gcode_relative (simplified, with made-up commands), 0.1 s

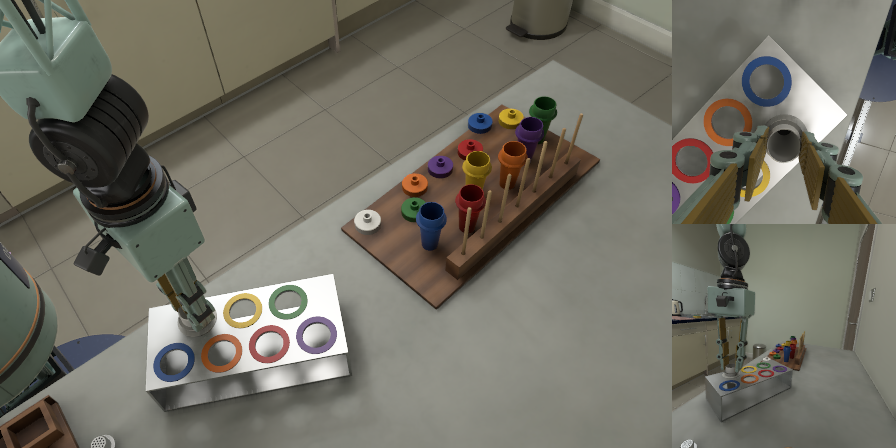R 285 -395 925, 0 1 -100, 0 100 1, 37. Base. Camera 174 -884 1633, 39 48 -79, 70 -71 -9

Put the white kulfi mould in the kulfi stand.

G91 G1 X0.0 Y-0.1 Z-3.1 A0.0 B0.0 C0.0 S33.7
